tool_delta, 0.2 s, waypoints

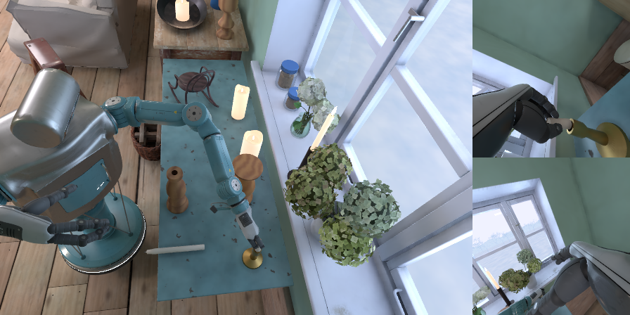R -232 549 257, 64 42 65, 73 -7 -68, 96, tips 15 -12 123, 21 106 124, 4 106 125. L 191 988 360, 47 87 -17, -33 35 88, 11, tips 15 -33 124, 22 -57 124, 5 -62 125. Camera 1898, 10 80 59, 99 -12 0

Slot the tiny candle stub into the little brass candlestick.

R501499500500500500500 L500502501500498500489t500490497i500503499m500506498
